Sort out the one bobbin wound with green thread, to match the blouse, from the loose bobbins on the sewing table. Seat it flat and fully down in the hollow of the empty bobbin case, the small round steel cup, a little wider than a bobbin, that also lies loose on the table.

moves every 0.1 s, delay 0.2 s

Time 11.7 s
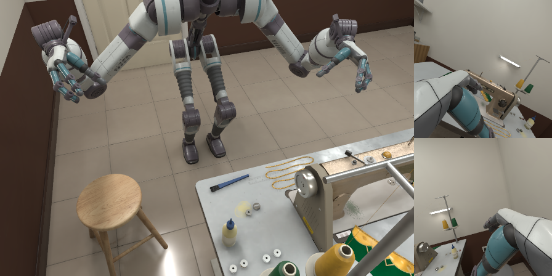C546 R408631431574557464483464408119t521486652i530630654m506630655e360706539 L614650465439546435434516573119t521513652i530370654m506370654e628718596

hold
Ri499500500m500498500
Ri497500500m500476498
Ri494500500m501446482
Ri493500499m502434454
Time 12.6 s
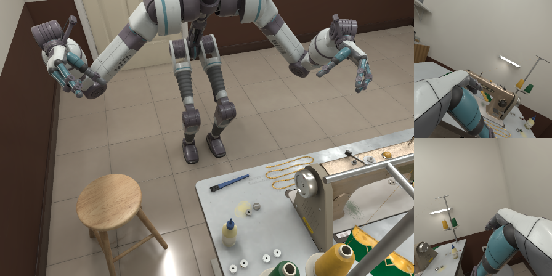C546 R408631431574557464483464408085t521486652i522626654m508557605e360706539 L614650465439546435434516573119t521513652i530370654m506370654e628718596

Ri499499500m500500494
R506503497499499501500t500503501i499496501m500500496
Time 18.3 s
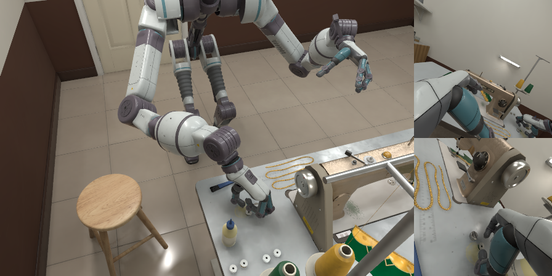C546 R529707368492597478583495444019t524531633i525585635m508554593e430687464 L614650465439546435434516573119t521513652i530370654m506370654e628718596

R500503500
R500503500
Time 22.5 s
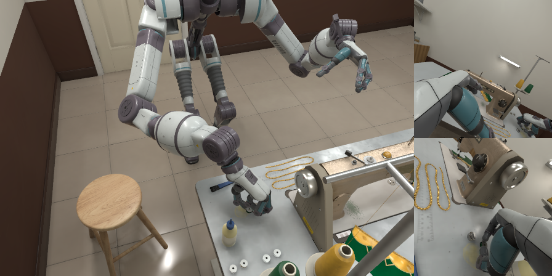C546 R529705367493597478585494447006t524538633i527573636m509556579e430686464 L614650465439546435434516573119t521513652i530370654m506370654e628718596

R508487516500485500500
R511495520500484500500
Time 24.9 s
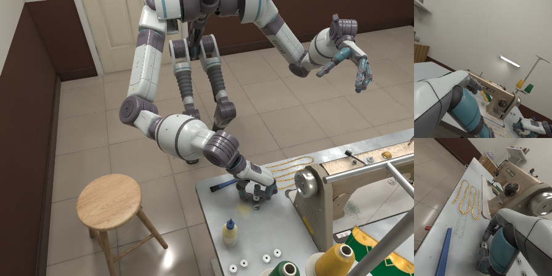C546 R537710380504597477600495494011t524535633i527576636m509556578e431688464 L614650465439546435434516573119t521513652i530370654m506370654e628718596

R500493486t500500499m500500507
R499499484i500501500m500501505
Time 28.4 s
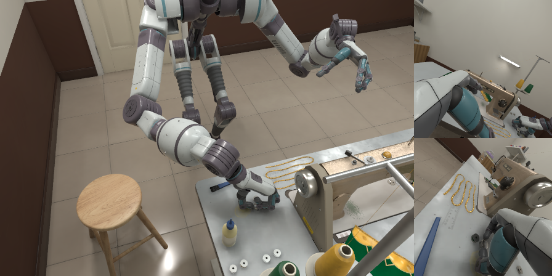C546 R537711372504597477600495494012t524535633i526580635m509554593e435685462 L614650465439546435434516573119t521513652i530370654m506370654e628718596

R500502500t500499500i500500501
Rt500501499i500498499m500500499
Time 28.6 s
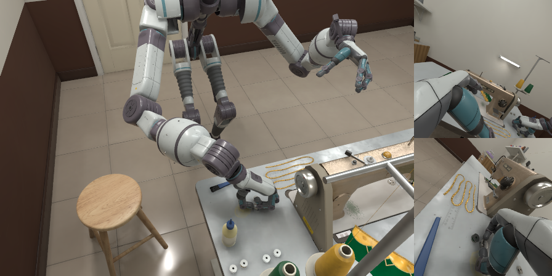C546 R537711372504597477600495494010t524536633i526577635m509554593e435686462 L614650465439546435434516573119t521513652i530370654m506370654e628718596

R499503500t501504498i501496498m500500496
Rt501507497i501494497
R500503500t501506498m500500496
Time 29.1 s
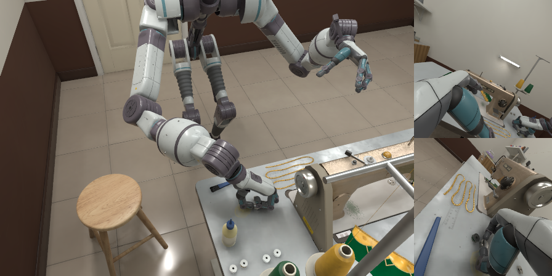C546 R537711372504597477600495494008t524537632i527576634m509554589e435686462 L614650465439546435434516573119t521513652i530370654m506370654e628718596

Rm500500496
Rt501506498m500500496
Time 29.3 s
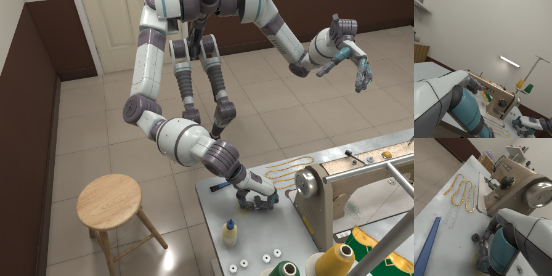C546 R537711372504597477600494494008t524537632i527576634m509554586e435686462 L614650466439546435434516573119t521513652i530370654m506370654e628718596

R500504500
Rm500500496
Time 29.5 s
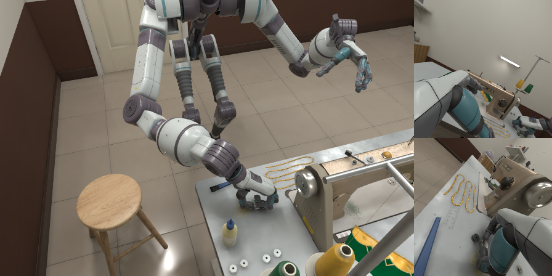C546 R537711372504597477600494494008t524537633i527576635m509554584e435686462 L614650466439546435434516573119t521513652i530370654m506370654e628718596

hold
hold
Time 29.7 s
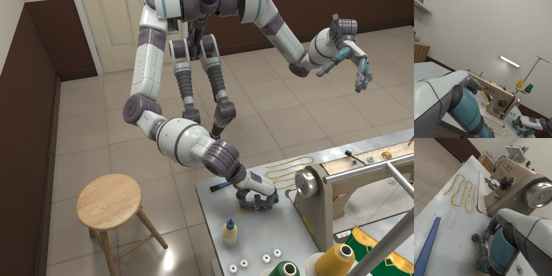C546 R537711372504597477600494494008t524537633i527576635m509554582e435686462 L614650466439546435434516573119t521513652i530370654m506370654e628718596

R500501500m500501499
R500498500501500500500
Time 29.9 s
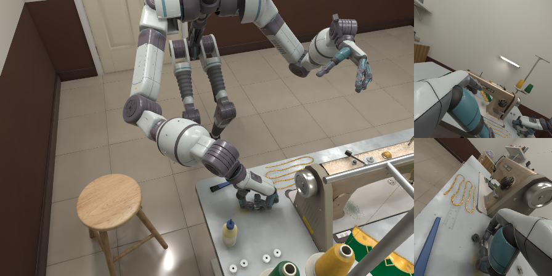C546 R537711372504597477600494494008t524537633i527576635m509554579e435686462 L614650466439546435434516573119t521513652i530370654m506370654e628718596

R500494499508500499500
R500492498515500499500t501508498i502492497
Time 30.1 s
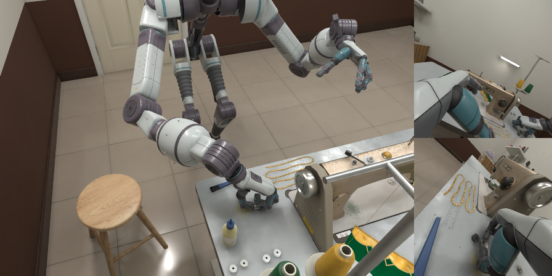C546 R537711373504597478600495494008t524537633i527576635m509555579e435686462 L614650465439546435434516573119t521513652i530370654m506370654e628718596

R501492501518500499500
R501495505519500499500
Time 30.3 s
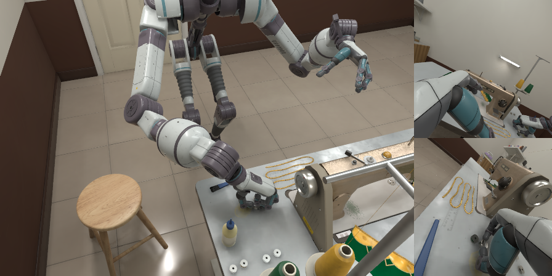C546 R537710373505598482600494493008t524537633i527575635m509555579e436684462 L614650465439546435434516573119t521513652i530370654m506370654e628718596

R501498507519500499500
R501501507517500499500
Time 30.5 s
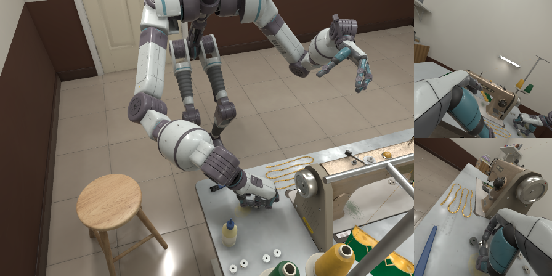C546 R537709374506600499600494492008t524537633i527575635m509555579e441681460 L614650465439546435434516573119t521513652i530370654m506370654e628717596

R501502508510500499500
R500502508
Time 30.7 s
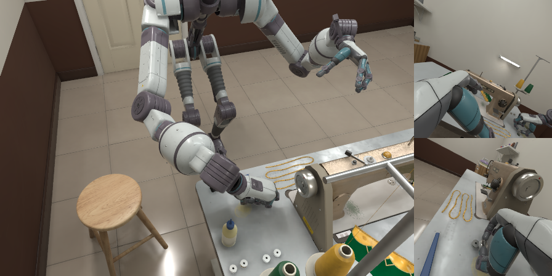C546 R537708375507599510599494492008t524537633i527575635m509555579e445678458 L614650465439546435434516573119t521513652i530370654m506370654e628717596

R499502507
R500500506
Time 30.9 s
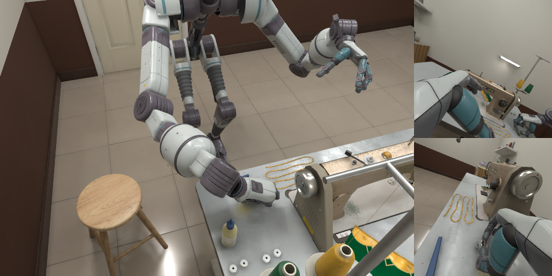C546 R538709378508598518599493491008t524537633i527575635m509555579e447677458 L614650465439546435434516573119t521513652i530370654m506370654e628717596

R501500506498501501500
R501501506494500501500
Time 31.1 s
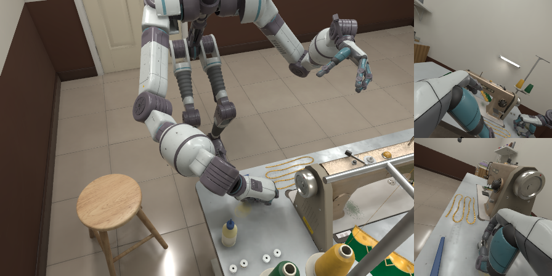C546 R538709379508598518599494491008t524537633i527575635m509555579e446679458 L614650465439546435434516573119t521513652i530370654m506370654e628718596

R501501506488500501500
R500502506484500501500
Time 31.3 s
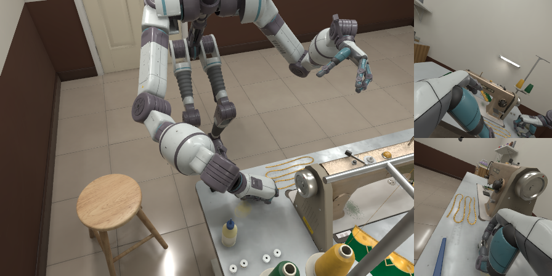C546 R538709380507599516599494491008t524537633i527575635m509555579e445680459 L614650465439546435434516573119t521513652i530370654m506370654e628718596

R500502505482500501500
R501503504482500501500
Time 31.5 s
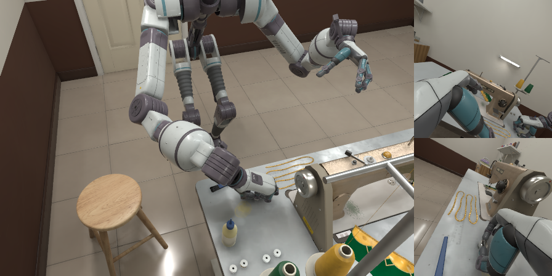C546 R538709381506600505599494491008t524537633i527575635m509555579e441683460 L614650465439546435434516573119t521513652i530370654m506370654e628718596

R500503502484500500500
R500504501488499500500
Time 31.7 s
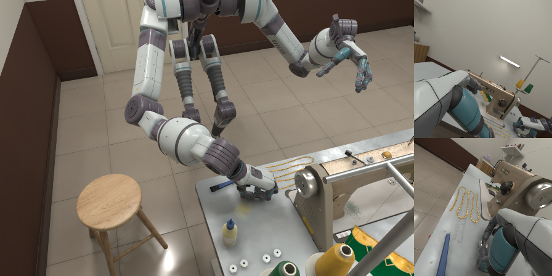C546 R538710382505600492600495492008t524537633i527575635m509555579e437686462 L614650465439546435434516573119t521513652i530370654m506370654e628718596

R500503498494499500500
R500501494498500500500
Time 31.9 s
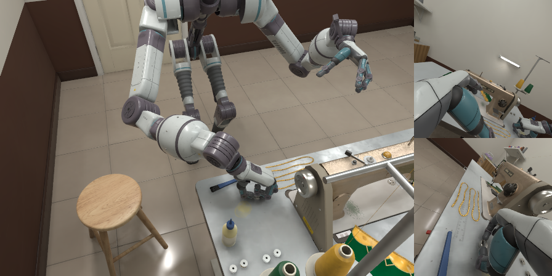C546 R538710381504598481600494493008t524537633i527575635m509555579e433689464 L614650465439546435434516573119t521513652i530370654m506370654e628718596

R499501490
R499501488
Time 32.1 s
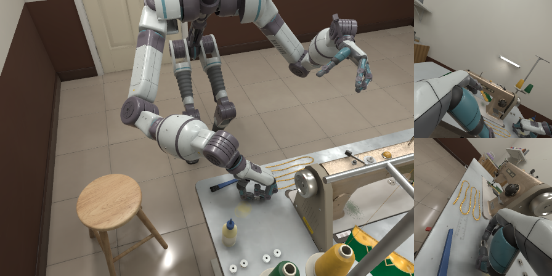C546 R538711381504597478600494494008t524537633i527575635m509555579e431690465 L614650465439546435434516573119t521513652i530370654m506370654e628718596

R499501487
R499501488
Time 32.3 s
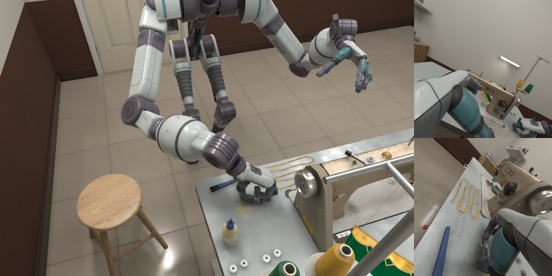C546 R537711378504597477600494493008t524537633i527575635m509555579e432689465 L614650465439546435434516573119t521513652i530370654m506370654e628718596

R499501490
R499501492
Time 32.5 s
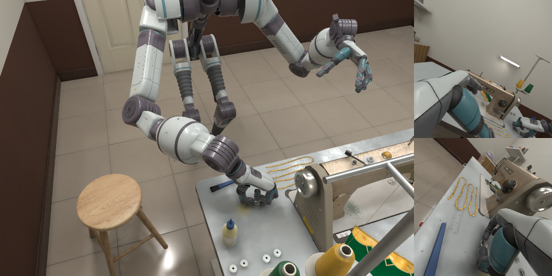C546 R537711376504597477600494493008t524537633i527575635m509555579e434688464 L614650465439546435434516573119t521513652i530370654m506370654e628718596

R500502495
hold
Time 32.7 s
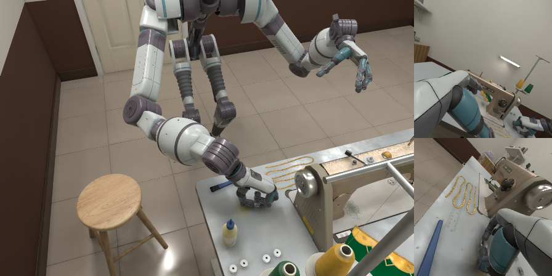C546 R537711374504597477600494493008t524537633i527575635m509555579e435687463 L614650465439546435434516573119t521513652i530370654m506370654e628717596

hold
Rt501506498i500494497
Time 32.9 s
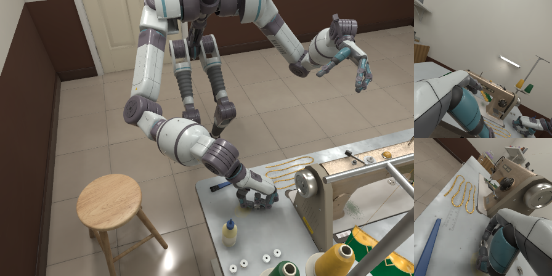C546 R537711373504597477600494493008t524537633i527575635m509555579e435687463 L614650465439546435434516573119t521513652i530370654m506370654e628717596

R500501500t500502499i500498499
Rt500499500i501500500
R500500500i501501500
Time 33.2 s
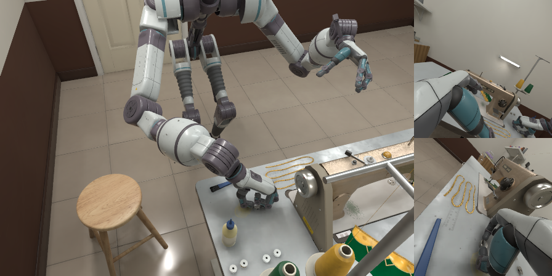C546 R537711373504597477600494493008t524537633i527575635m509555579e435687463 L614650465439546435434516573119t521513652i530370654m506370654e628718596

Rt500499500i500501500
R500498500t500499500
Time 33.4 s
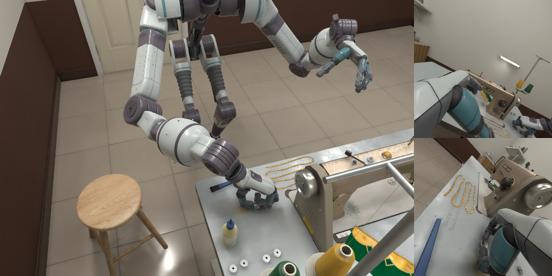C546 R537711373504597477600494493009t524536633i527576635m509555579e435687463 L614650465439546435434516573119t521513652i530370654m506370654e628718596

R500494500t500497500i499503500e498494497
R500488500t500493500i499509500m500499504
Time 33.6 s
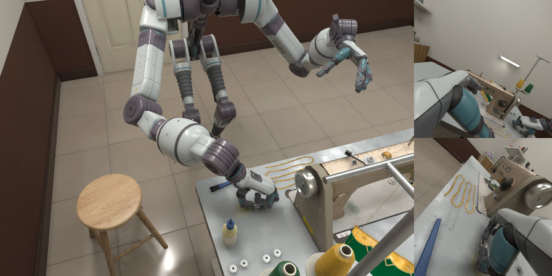C546 R537711373504597477600494493010t524536633i528577636m509555579e435687463 L614650465439546435434516573119t521513652i530370654m506370654e628718596

R498482501t500491500i498511499m500498508
R495478504499500499500t500491501i498511499m500498509
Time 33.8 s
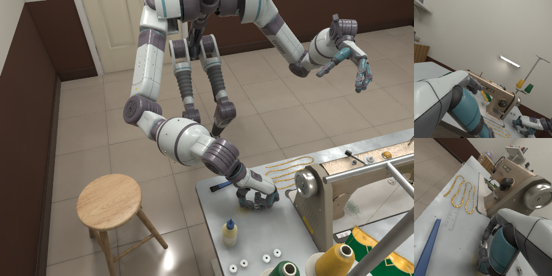C546 R537710373504597477600494493011t524535633i527577636m509555579e435686463 L614650465439546435434516573119t521513652i530370654m506370654e628717596

R489473509497500498500t500495500m500500508
R484471516495499497500t500499500m500501506
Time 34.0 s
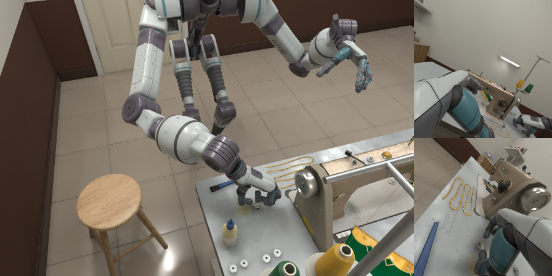C546 R537706373504597477600494493021t524529633i526585635m509554583e434684462 L614650465439546435434516573119t521513652i530370654m506370654e628717597

R478471520494499495500m500501504
R476473522493499495500
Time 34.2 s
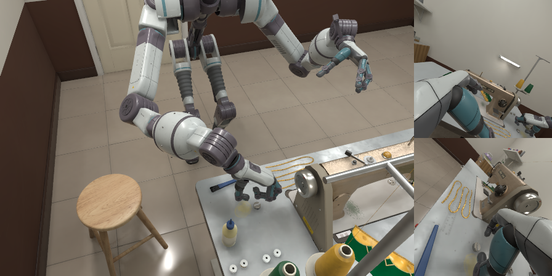C546 R535700375506597475599493493028t524524634i525591635m509553588e431684462 L614650465439546435434516573119t521513652i530370654m506370654e628717597

R477476521494499495500
R481479518495499495500
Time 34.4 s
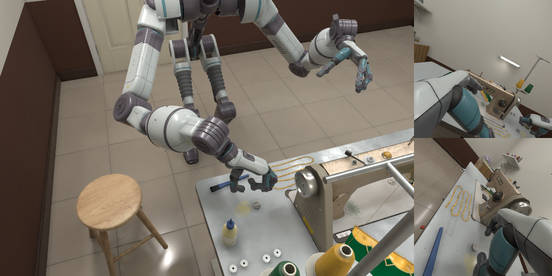C546 R531694379509595470599489495028t524525633i525592635m509554592e424685464 L614650465439546435434516573119t521513652i530370654m506370654e628717597

R485484514496500496500
R489488510498500498500
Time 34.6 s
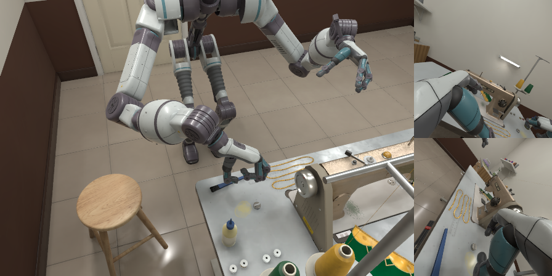C546 R526688384512593465599485496028t524525633i525592635m509554592e416687467 L614650465439546435434516573119t521513652i530370654m506370654e628717597

R494495506
R498498501500500500500
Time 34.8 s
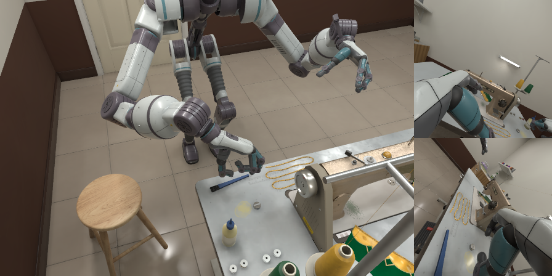C546 R522684387515591461598482496028t524525633i525592635m509554592e411688469 L614650465439546435434516573119t521513652i530370654m506370654e628717597

hold
hold
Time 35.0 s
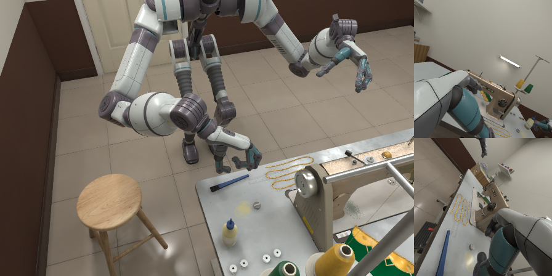C546 R521683388516591461598481497028t524525633i525592635m509554592e409688470 L614650465439546435434516573119t521513652i530370654m506370654e628717597

hold
hold
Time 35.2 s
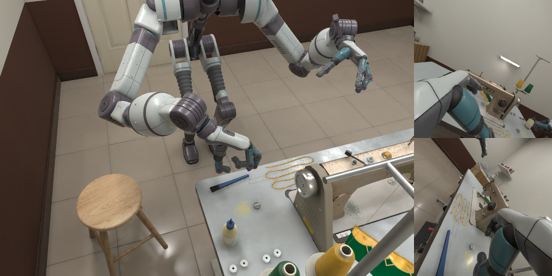C546 R521683388516591461598481496028t524525633i525592635m509554592e409688470 L614650465439546435434516573119t521513652i530370654m506370654e628717596

hold
hold
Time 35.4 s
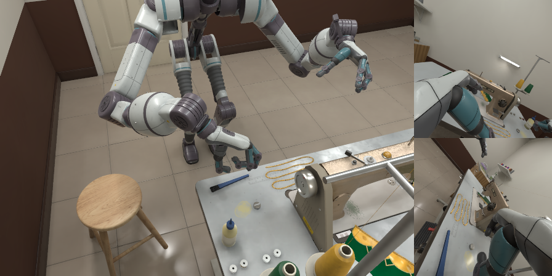C546 R521683388516591461598481496028t524525633i525592635m509554592e409688470 L614650465439546435434516573119t521513652i530370654m506370654e628717596

hold
hold
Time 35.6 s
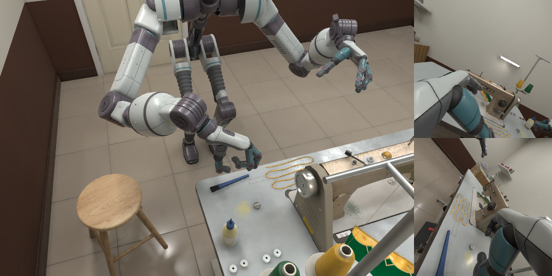C546 R521683388516591461598482497028t524525633i525592635m509554592e409688470 L614650465439546435434516573119t521513652i530370654m506370654e628717596

hold
hold
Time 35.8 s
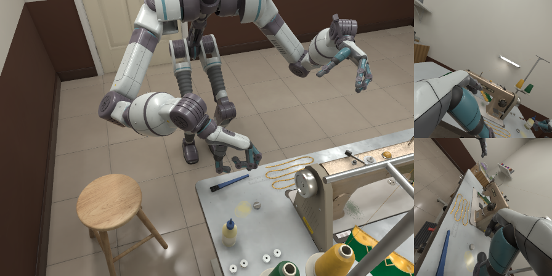C546 R521683388516591461598482497028t524525633i525592635m509554592e409688470 L614650465439546435434516573119t521513652i530370654m506370654e628717596

done
